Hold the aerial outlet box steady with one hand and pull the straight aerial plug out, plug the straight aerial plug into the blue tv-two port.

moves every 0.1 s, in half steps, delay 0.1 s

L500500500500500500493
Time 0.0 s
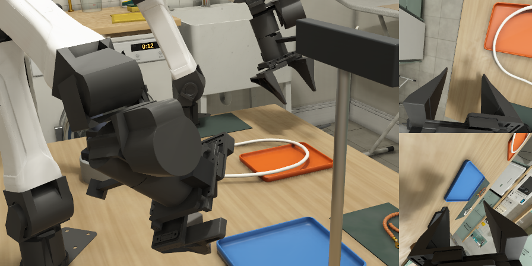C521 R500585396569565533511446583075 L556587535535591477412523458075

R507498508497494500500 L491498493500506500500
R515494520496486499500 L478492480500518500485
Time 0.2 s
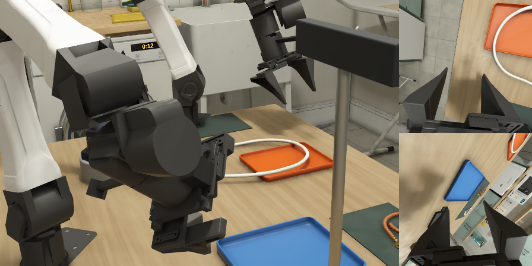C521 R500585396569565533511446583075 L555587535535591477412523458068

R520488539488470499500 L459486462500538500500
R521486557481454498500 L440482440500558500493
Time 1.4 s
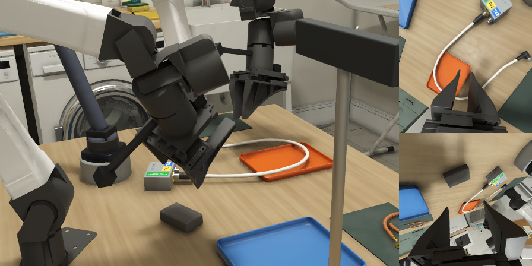C521 R489586443528574561423479560075 L516587499487589457440527575023

R446534585488442480500 L425524430486584499500
R452532580489444479500 L428528440484578500500
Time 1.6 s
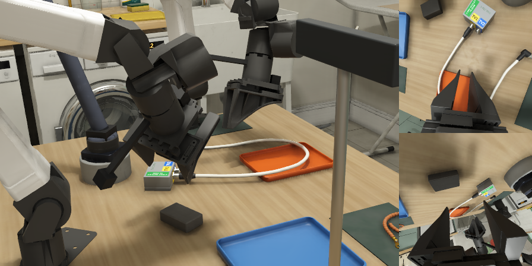C521 R485588450522575563415484550075 L511588494478588458457530585023

R461534569492450481500 L436530452484568500500
R473536557494456482500 L446532462486558502500
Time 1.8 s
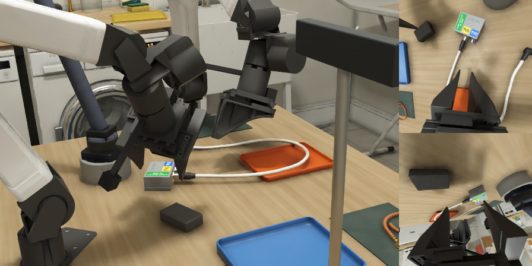C521 R480591459515576564405492531075 L502592487466586462485535592023

R483536540496468489500 L458528469489544501500
R492532527495480493500 L470520476492530501500
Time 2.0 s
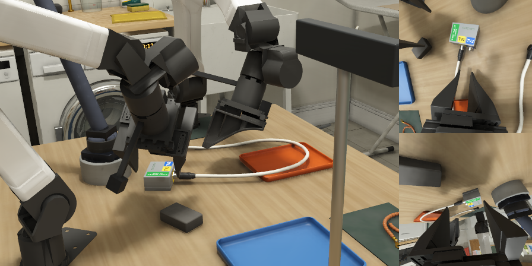C521 R478594465510576565402498518075 L497595485459585466501538592023

R496524515497488498500 L481512482
L491504488497508500500
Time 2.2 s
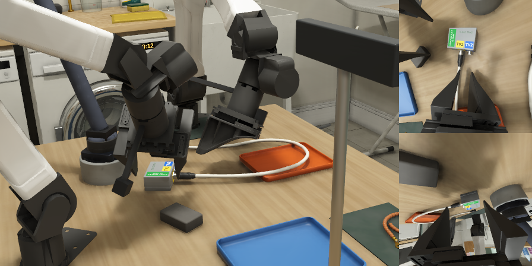C521 R477595466508576564401499514075 L495597483457584467507539592023

hold
hold
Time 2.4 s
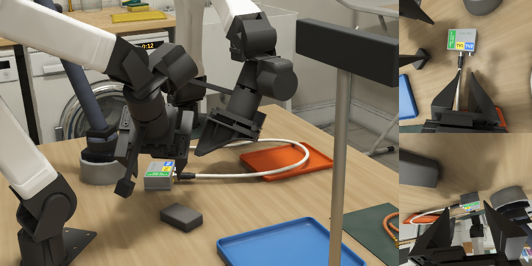C521 R477596467508576564401500512075 L494598483456584468509540591023

R498506503498498499500 L497500495
R497506513500498497500 L491504493499500504500
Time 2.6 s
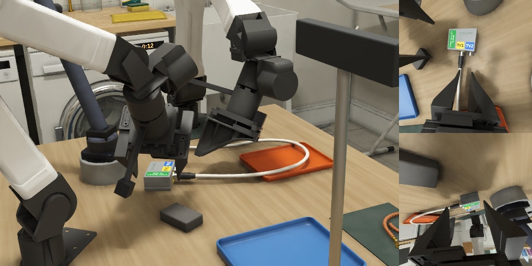C521 R477596467508576564401500512075 L494597483456584468509540591023

R496506525502500497500 L486508492499498507500
R495516539505498497500 L482512488499496507500
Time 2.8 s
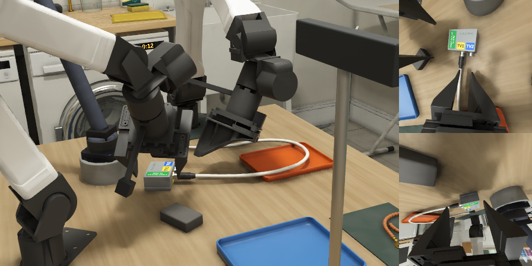C521 R477596469508576565401501511075 L494598482456584467509540591023

R494526543508496493500 L476516489501496508500
R494538536507496495500 L473516489500494510500
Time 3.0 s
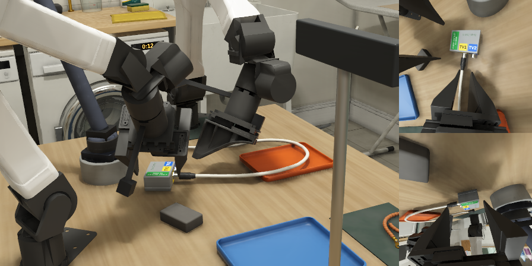C521 R477597472509575566401502511075 L493598481455583466507541591023

R493542525504498498493 L476516489500494510500
R496540515 L482518491501496506500
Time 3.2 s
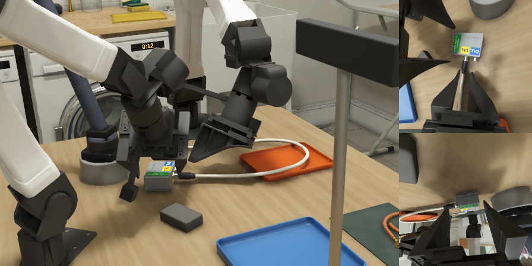C521 R476600476509572568401504509075 L491599480454581465504541591023

R495536509500500500500 L486518492503498502500
R496528505 L488516496
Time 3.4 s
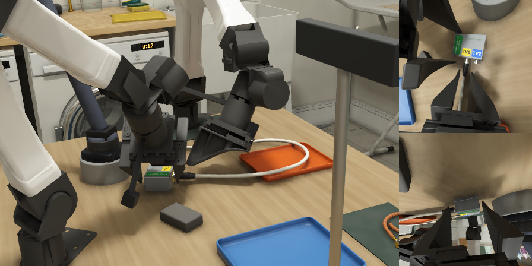C521 R476603477509572569400504509068 L490600478454581464502542591023

R496520502 L490514500503500500500
hold
